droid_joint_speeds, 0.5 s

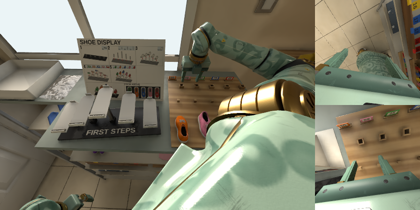R joints 134 109 -116 120 -144 117 22, 336 -536 935, 12 -13 -98, -76 -65 0, 62. L joints 7 -3 -11 106 42 -129 56, 376 166 661, 0 0 -100, 0 -100 0, 110. Torso joints 266. Base. Head -50 49. Camera 146 -59 1298, 42 -50 -76, -76 -65 0

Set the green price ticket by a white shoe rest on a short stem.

[-0.06, 0.00, -0.01, -0.74, 0.16, -0.51, -0.40, 0.44, 0.00, 0.00, 0.00, 0.00, 0.00, 0.00, 0.00, 0.00, 0.000, 0.000, 0.000, 0.000, 0.00, 0.00]
